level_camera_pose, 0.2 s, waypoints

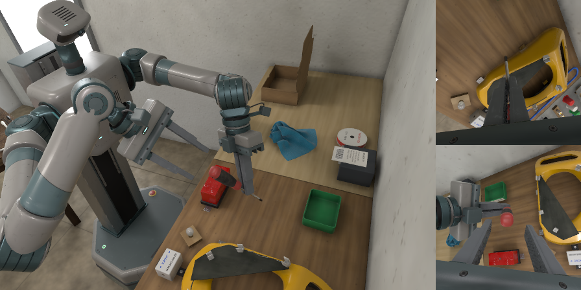R -99 495 489, 61 79 10, -54 50 -68, 60. L 21 638 516, 9 92 -38, 57 -36 -74, 5. Base. Camera 875, -6 67 74, 100 9 0
R475624372561579510446550432060 L505659379509592462557464426005 B500500500

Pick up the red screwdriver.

R475624373561579510446550432060 L505659379509592462558464427000
